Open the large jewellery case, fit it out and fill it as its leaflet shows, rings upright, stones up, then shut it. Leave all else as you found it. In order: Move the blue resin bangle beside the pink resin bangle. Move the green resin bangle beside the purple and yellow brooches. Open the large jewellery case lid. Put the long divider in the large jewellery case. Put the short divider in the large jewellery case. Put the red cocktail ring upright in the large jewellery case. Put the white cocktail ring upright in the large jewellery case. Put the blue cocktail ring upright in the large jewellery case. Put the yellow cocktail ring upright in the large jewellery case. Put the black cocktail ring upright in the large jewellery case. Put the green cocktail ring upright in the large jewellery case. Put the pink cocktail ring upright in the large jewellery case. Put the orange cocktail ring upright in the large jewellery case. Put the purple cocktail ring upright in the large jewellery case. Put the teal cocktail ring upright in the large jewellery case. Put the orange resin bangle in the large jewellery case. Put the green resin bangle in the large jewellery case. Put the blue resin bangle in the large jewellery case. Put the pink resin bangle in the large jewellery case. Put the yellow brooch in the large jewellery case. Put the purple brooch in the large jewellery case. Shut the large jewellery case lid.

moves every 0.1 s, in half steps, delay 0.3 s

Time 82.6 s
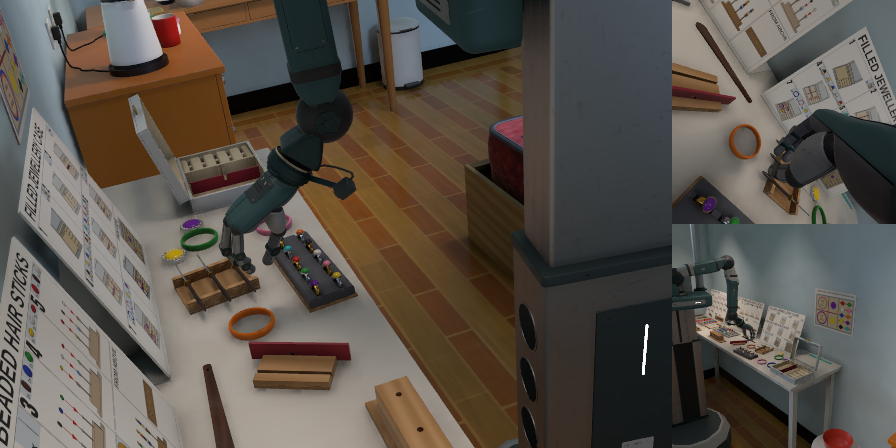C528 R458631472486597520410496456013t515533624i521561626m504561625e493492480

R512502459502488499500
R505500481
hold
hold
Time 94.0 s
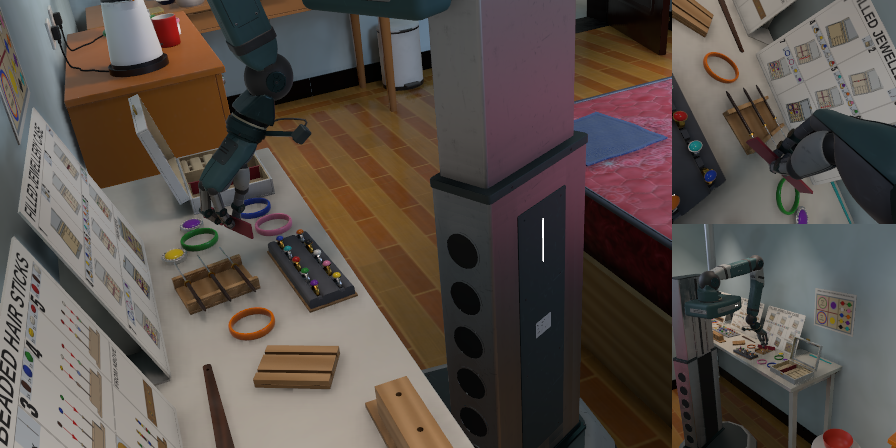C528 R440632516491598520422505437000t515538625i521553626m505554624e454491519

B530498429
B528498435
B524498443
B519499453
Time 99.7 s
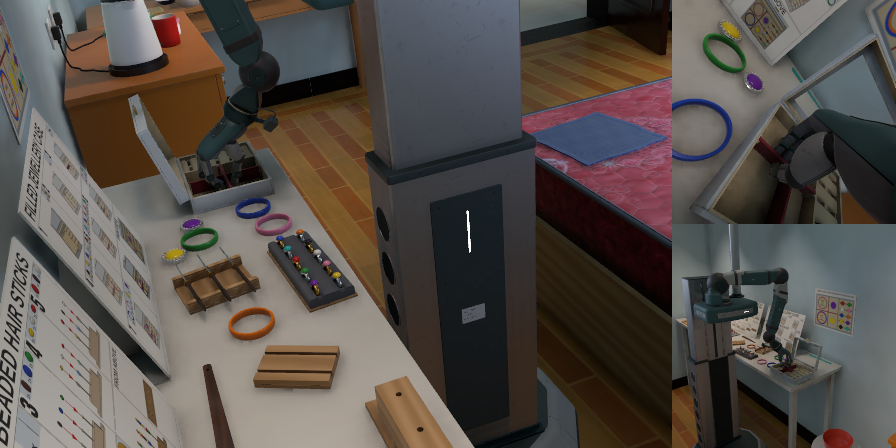C528 R428645579500598520403505475015t515532624i522561625m504562626e437505579

R501458497t500499500
R501454497
R500458500
R500476500
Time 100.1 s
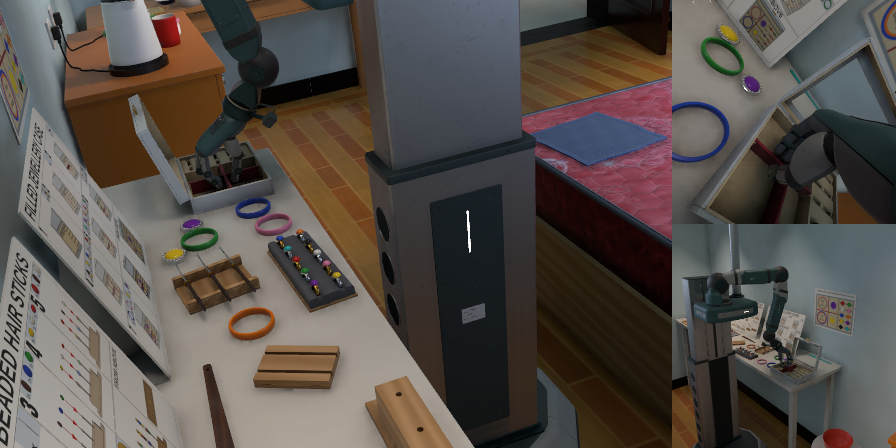C528 R428642579500598520403505475018t515531624i521563625m504564625e438503579

R500492500
hold
hold
hold
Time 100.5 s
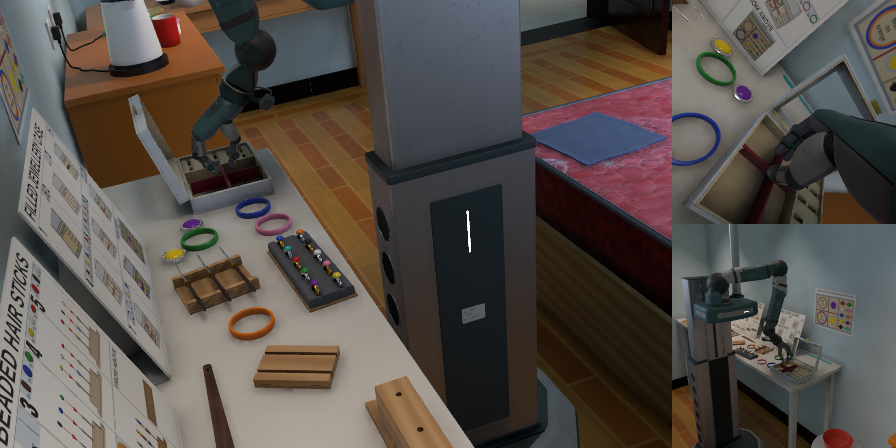C528 R428635579500598520403505475018t515530624i521563625m504564625e439494579

Rt500496502i500506502m501502501
Rt499483503i501520503m501513503
Rt500469501i502532501m501528502
Rt500464498i502532498m502532501
Rt501472496i502524496m502530498
Rm502518497
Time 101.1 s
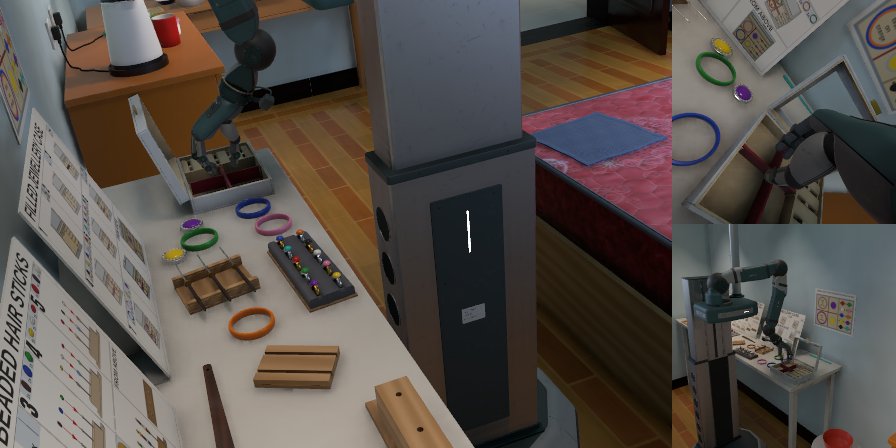C528 R428635579500598520403505475037t515521627i522576628m504571627e439494579

hold
Rm500503499
R501500497t500509501i500495501m500495500
R507498480498498501500t500511501i500488501m500488500
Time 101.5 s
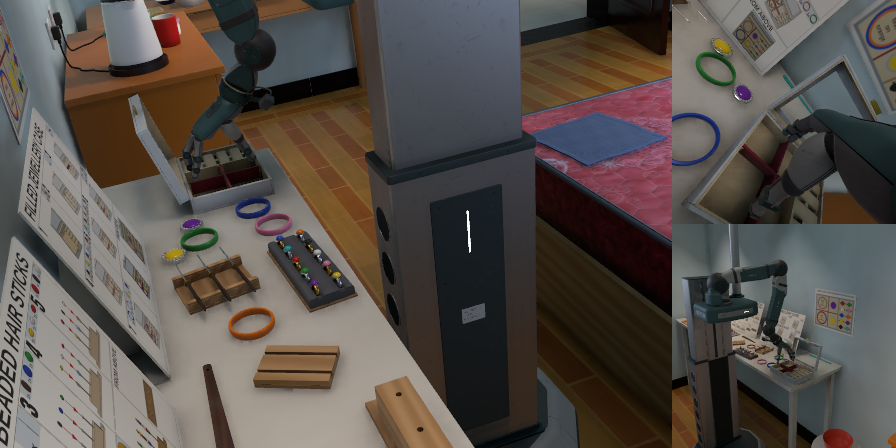C528 R428635579500598520403505475096t515489623i524605625m506605626e439494579

R515496457494496500500t500515501i500487501m500488500
R524492435490494502500t499512500i500489500m500488500
R530490417487492501500t499512500i500490500m500488500
R531490410487492499500t500513500i500490500m500488500
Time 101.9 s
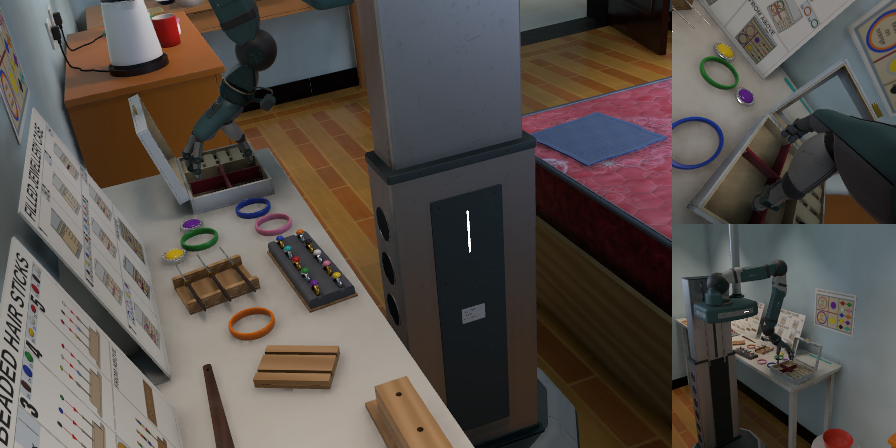C528 R429635576499598519404505473085t516497624i524596626m507598625e439494578

R532492408485492500500t500513500i500490500m500488500
R530492408485490500500t500511500i500490500m500488500
R531492415488490496500t500509500i500489500m500488500
R523494433490494497500t500509500i500487500m500488500
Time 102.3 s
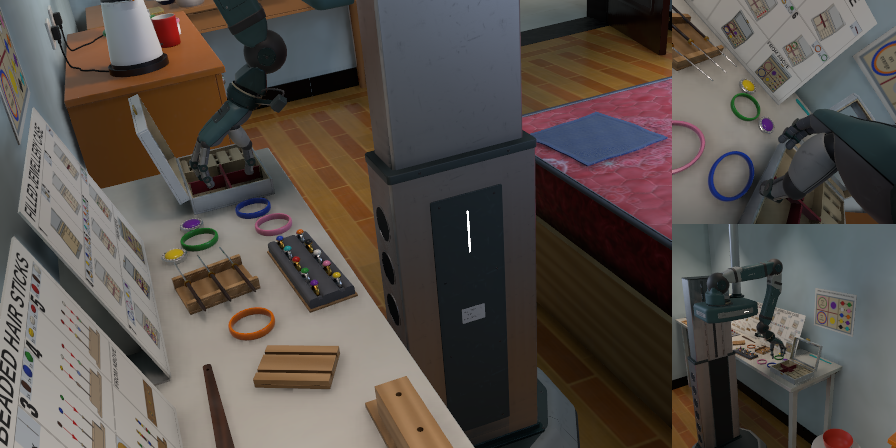C528 R435633558499600510405502468057t515512624i524584626m506583625e440494564

R516496453493496498500t500509500i500487500m500488500
R509498475496498500500t500509500i500493500m500495500
Rt500504500i500495500m500495500
R501500497t500504500
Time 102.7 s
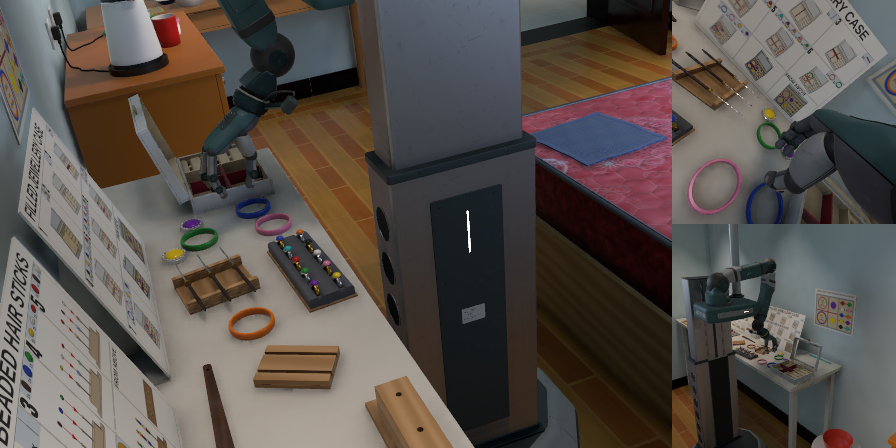C528 R440631542500600501407500462031t515523625i524570626m506569626e444493549

Rt500504499i499495499m500496499
Rt500501499i500498499m500499499 B500500501
Rt500501500i500500499 B496500508
Rm500501500 B490500522
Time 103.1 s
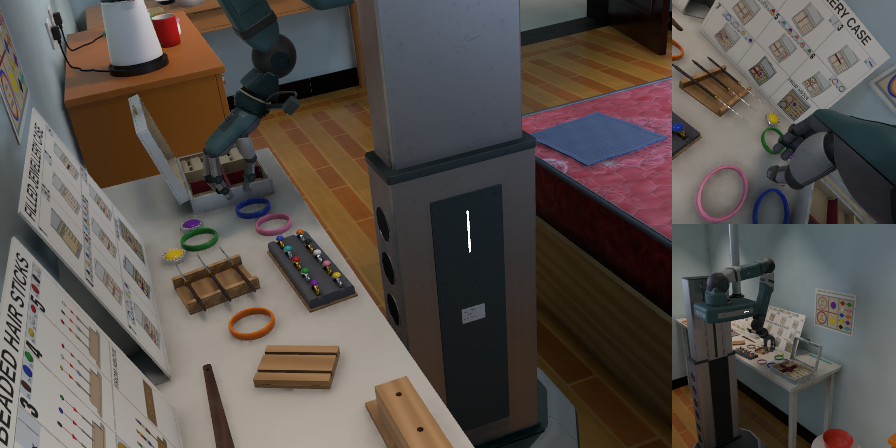C528 R441631540500600500408500462018t515530625i524563626m506563626e446493546

B483499538
R502500495 B478499551
B473499560
B470498566
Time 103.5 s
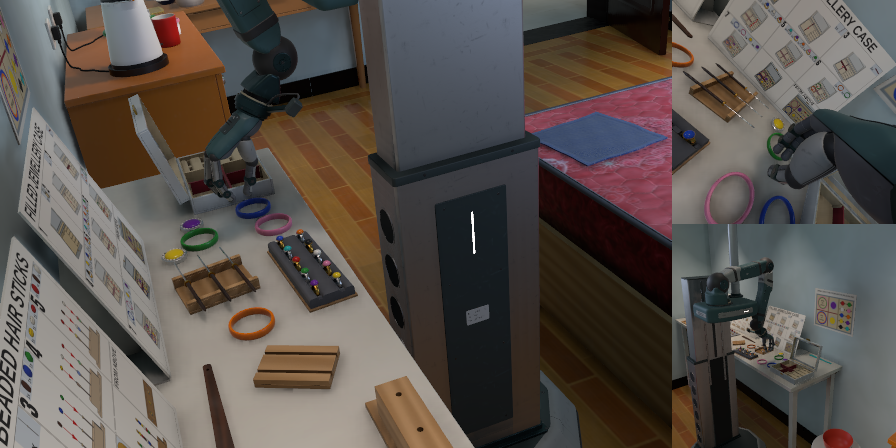C528 R443631534500600500409500458016t515531624i524562625m506562625e447493542

B469498571
B469498570
R502500499500500500500 B471498565
B474499557
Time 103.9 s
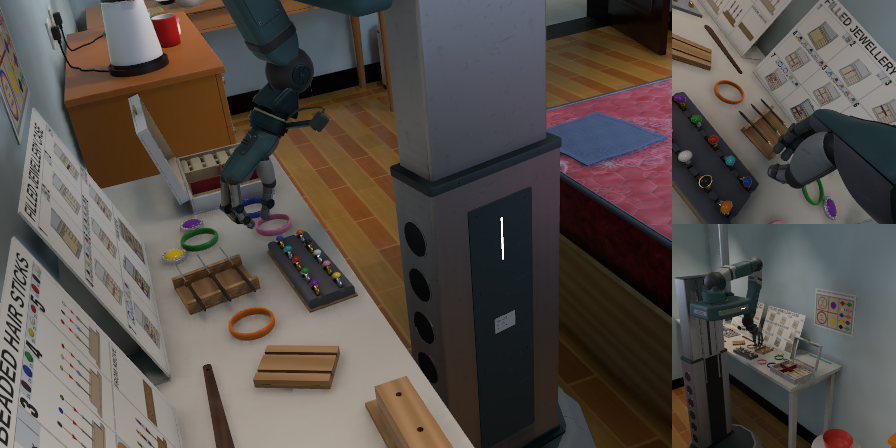C528 R455631507500600500419500441016t515532624i524562625m506562625e456493518

R501500502 B479499546
R499500503 B485499534
B492500519
R497498503 B497500502
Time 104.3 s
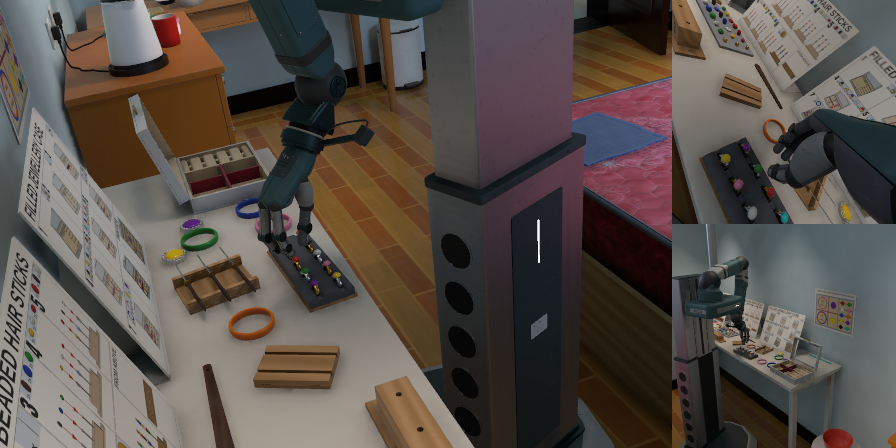C528 R472631483500600500432500427016t515532624i524562625m506562625e472493493

B495500486
B489500469
R502500499 B483500454
B479501442
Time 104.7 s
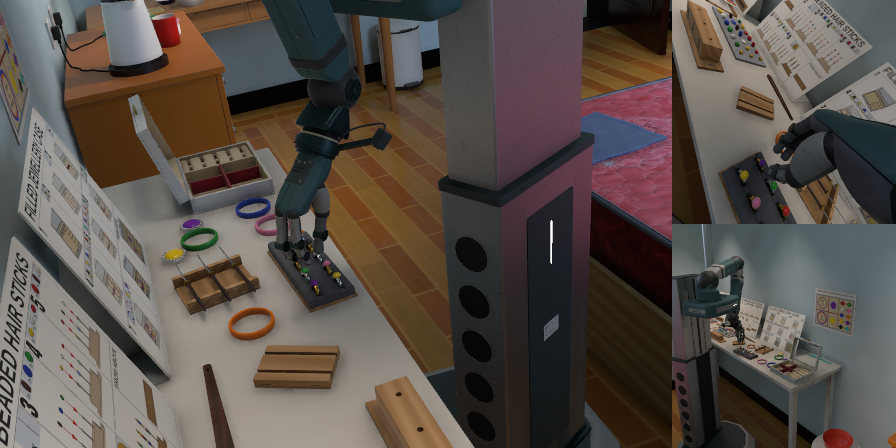C528 R476631478500600500435500424016t515532624i524562625m506562625e478493486

B476501434
B474501430
R500500500 B474502429
B475502430
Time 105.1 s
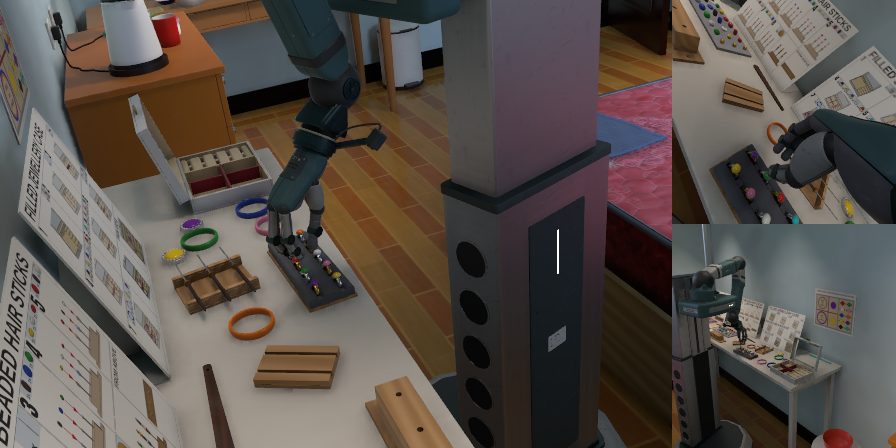C528 R473631483500600500424500435016t515532624i524562625m506562625e476493489

B478501439
B482501451
B487501464
B493500480
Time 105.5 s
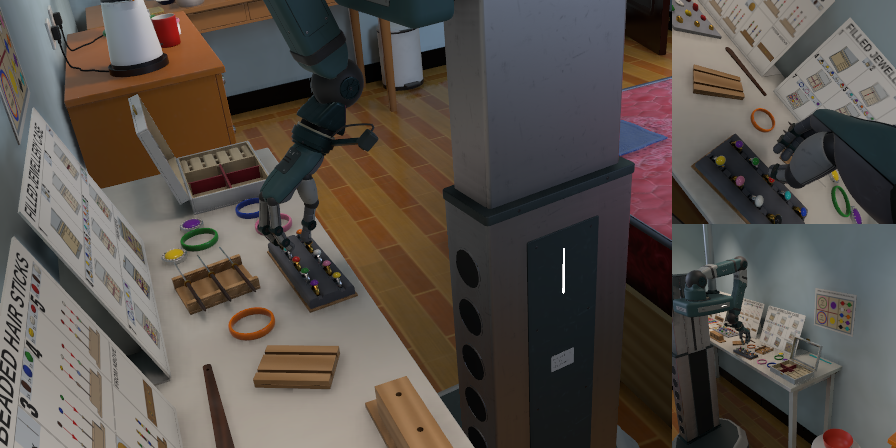C528 R470631490500600500412500452016t515532624i524562625m506562625e474493495

R500500500
hold
hold
hold
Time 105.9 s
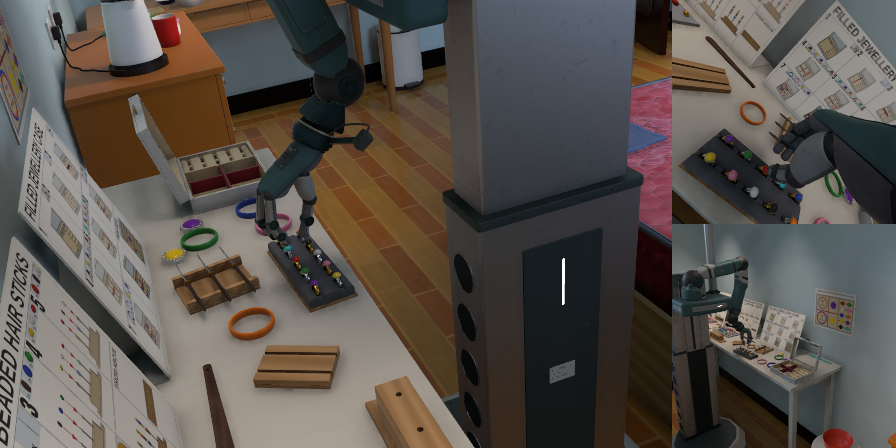C528 R469631493500600500408500460016t515532624i524562625m506562625e474493499

hold
hold
R500522504500502500500
R497542508
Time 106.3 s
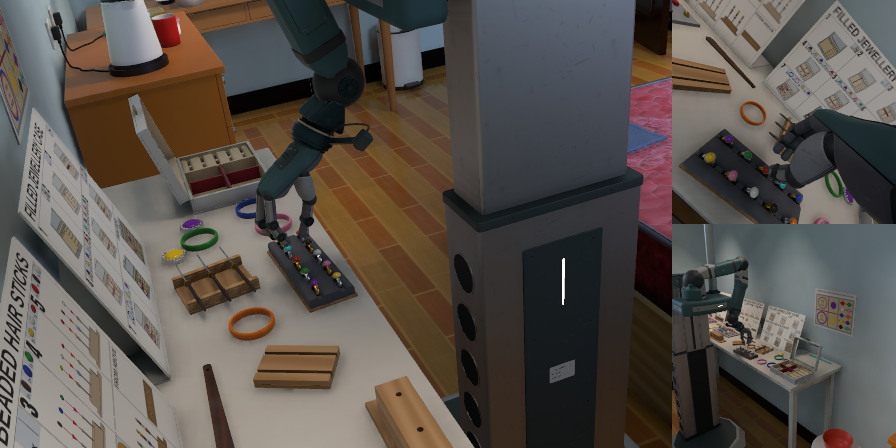C528 R469631493500600500408500460016t515532624i524562625m506562625e474493499

R496548506
R499544503
R501534502
R501522502
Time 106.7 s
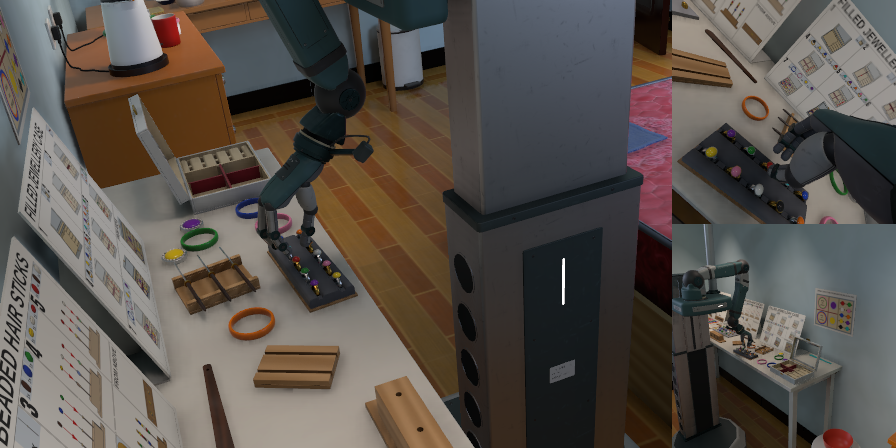C528 R468637494500600500408500461016t515532624i524562625m506562625e473498499

R501512502
R500504500
Rt500499500
hold
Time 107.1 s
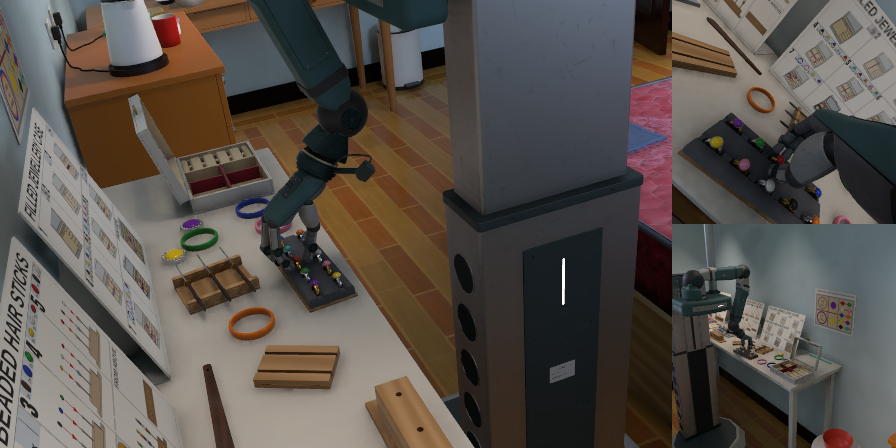C528 R468643494500600500408500461016t515532624i524562625m506562625e472506499

hold
R501498502
R501494502
hold
hold
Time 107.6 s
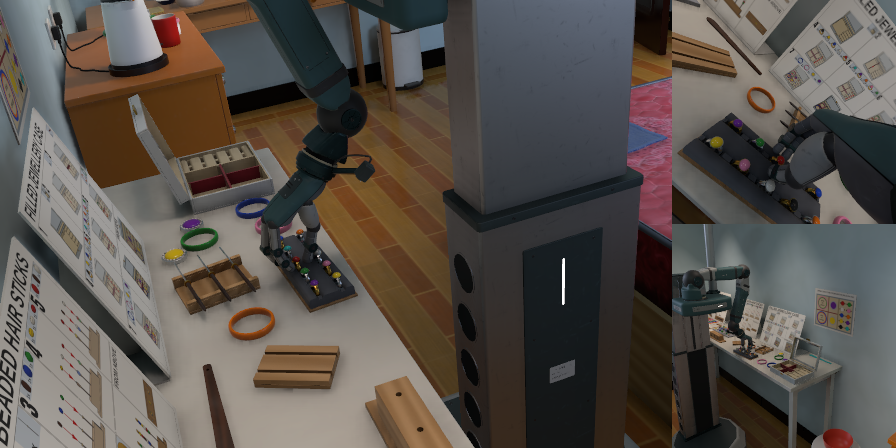C528 R468643494500600500408500461016t515531624i524562625m506562625e472506499

hold
Rt500505500i500497500m500496500
hold
Rt500505500i500497500m500496500
Ri500497500
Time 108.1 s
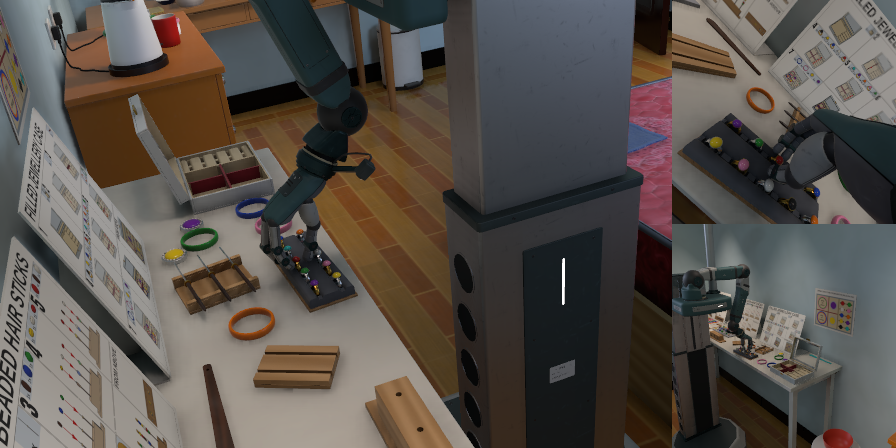C528 R468643494500600500408500461016t515531624i524562625m506562625e472505499

Rt500502499i500501500m500499500
hold
Rt500503499i499500500m500498499
Ri500499500
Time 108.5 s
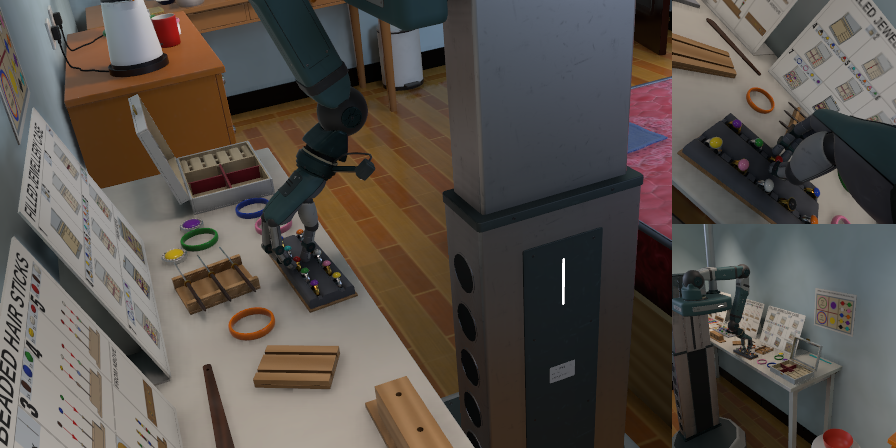C528 R468643494500600500408500461009t515535625i524559625m506559625e472505499

Rt500502500
hold
hold
R500490500
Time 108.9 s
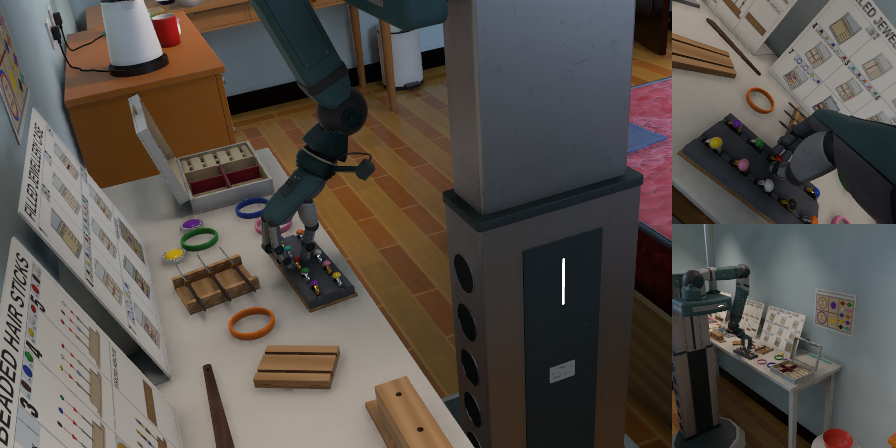C528 R468643494500600500408500461008t515536624i523559625m507559625e472505499

R500478500
R500466500
R503460501
R500460500
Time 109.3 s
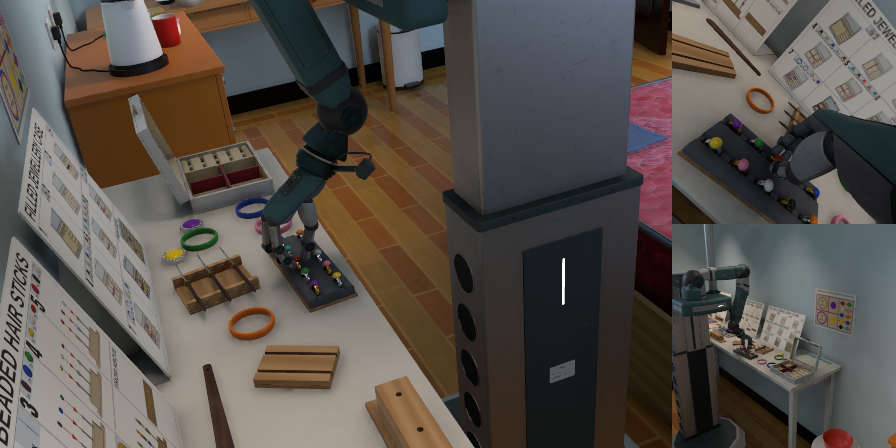C528 R468642494500600500408500461008t515536624i524559625m507559625e472504499

R500466500
R500480500
hold
hold
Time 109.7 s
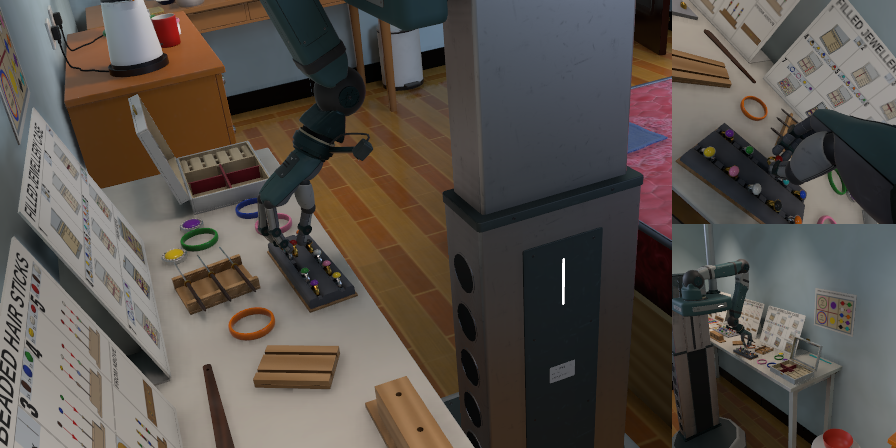C528 R468634494500600500408500461008t515536624i524559625m507559625e473496500

hold
R480494497500502500500
R455490494498504501500
R430486491499506503500
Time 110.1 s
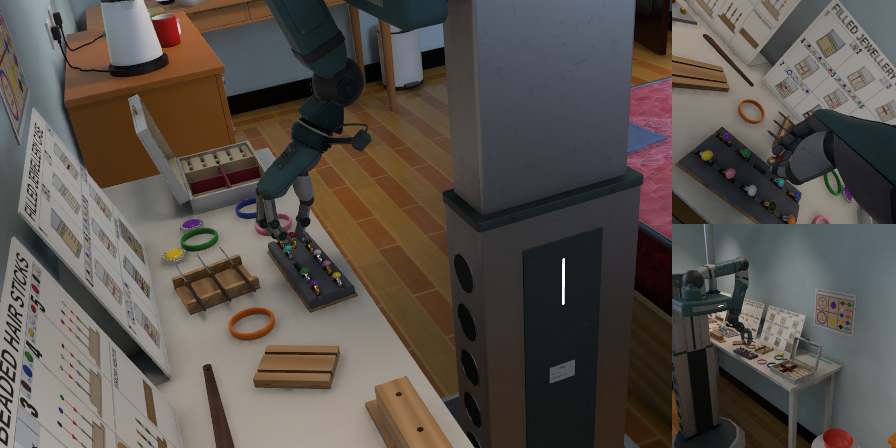C528 R468631494500600500408500461008t515536624i524559625m507559625e473493500

R415482491499506503500
R410480491499506503500
R415480491499506503500
R432484492499504503500
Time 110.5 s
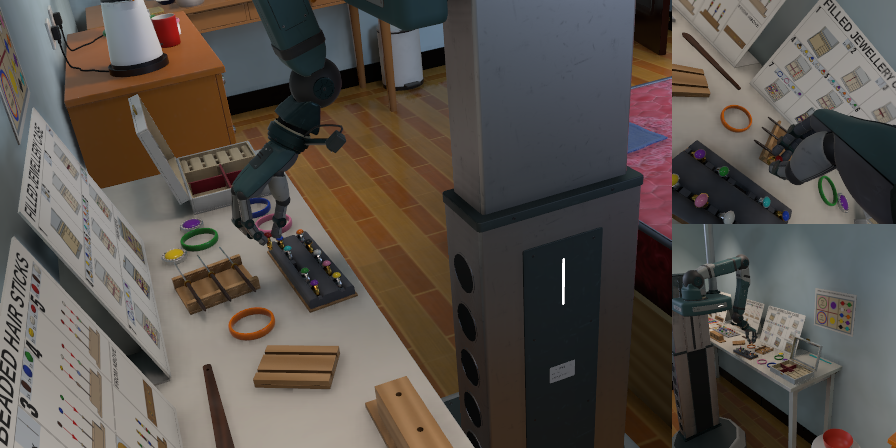C528 R457629492499600499407499464008t515536624i524559625m507559625e473490502

R453490495
R476494499
hold
hold
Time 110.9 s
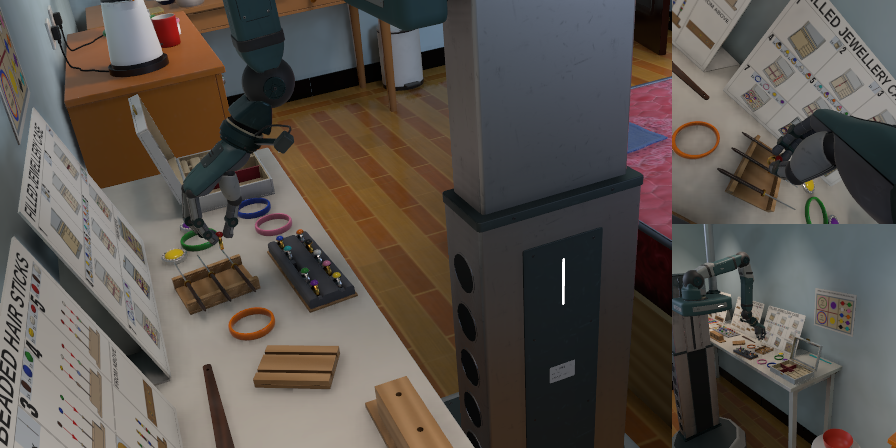C528 R441626490497600499406497467008t515536624i524559625m507559625e473486506

hold
hold
B501500499
B507500494
B519500484
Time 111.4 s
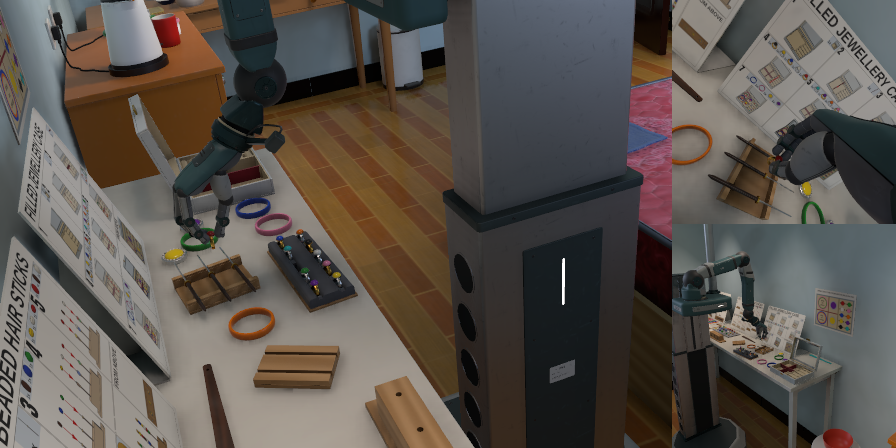C528 R439625490497600499406497467008t515536624i524559625m507559625e473485506

R500500504498500501500 B533499472
B544499462
B553498456
B559498450
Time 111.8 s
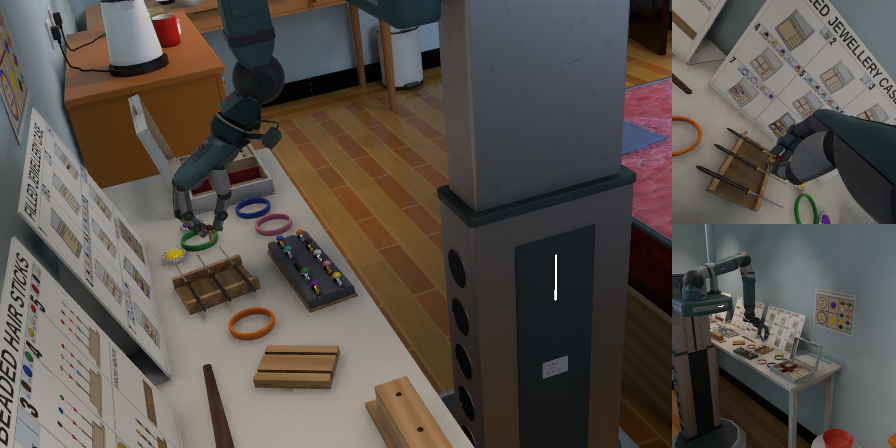C528 R436625499497600500405497471008t515536624i524559625m507559625e472485511

R501498502 B562497447
B560497448
R501500502 B556497452
R501500497500500500500 B549498459
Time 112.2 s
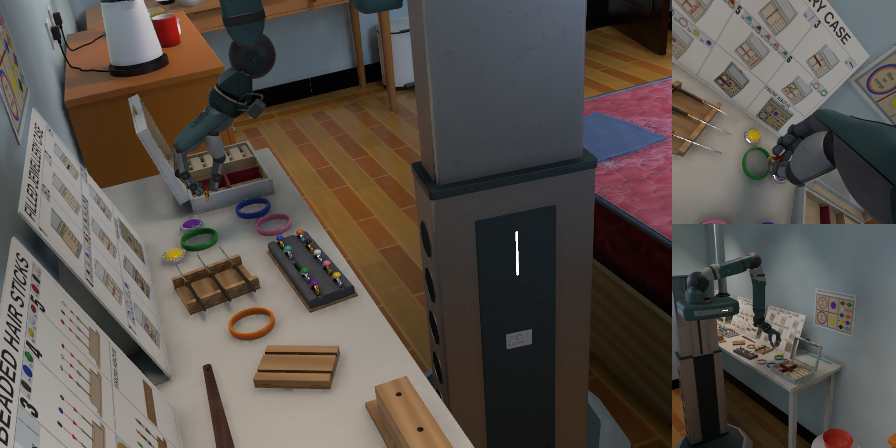C528 R429625539496600500401496484008t515536624i524559625m507559625e466486544

B540499467
B528499476
R500498496 B515500486
B507500500
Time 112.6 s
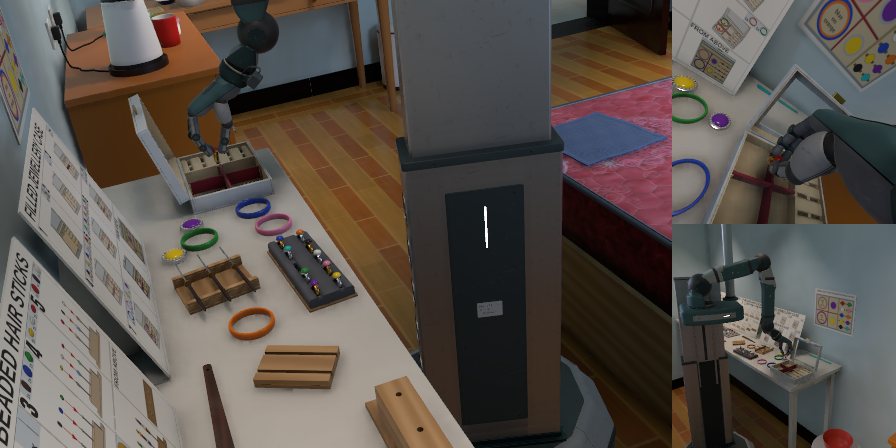C528 R427625580496600500400496499008t515536624i524559625m507559625e464486581

B512500511
B526500521
R500502506 B539501532
B549502542
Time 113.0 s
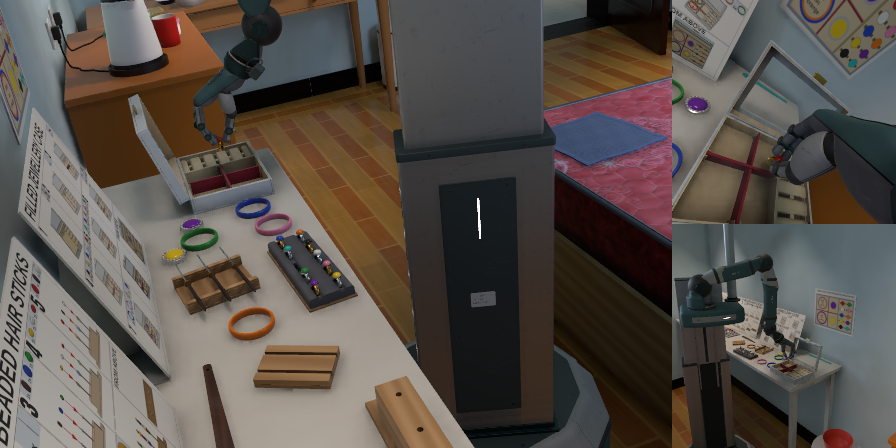C528 R427625589496600500400496501008t515536624i524559625m507559625e465485592

B557502548
B562503550
B563503553
B561503551
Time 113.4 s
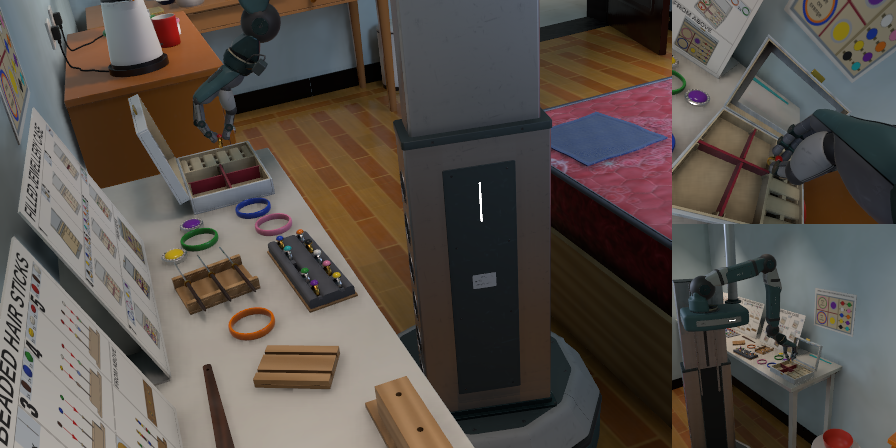C528 R426625595496600500400496491008t515536624i524559625m507559625e463486600

B556502546
B549502540
B539502533
B527501523
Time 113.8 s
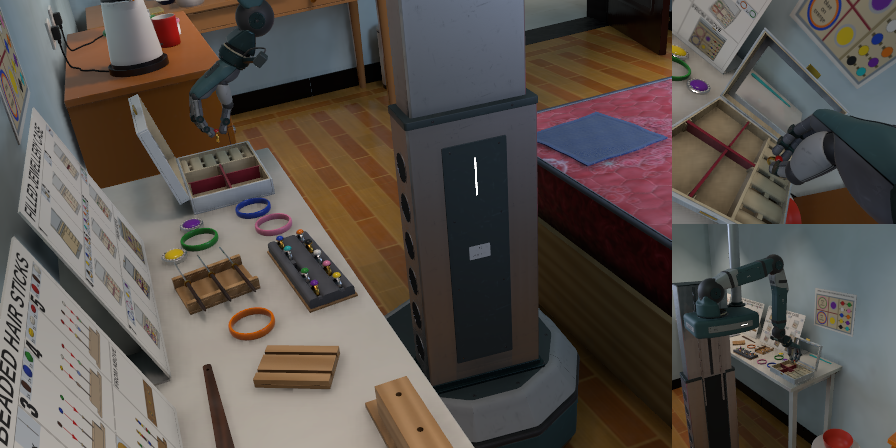C528 R423625603497600499403496476008t515536624i524559625m507559625e459486614

B514501509
R502498499
hold
hold
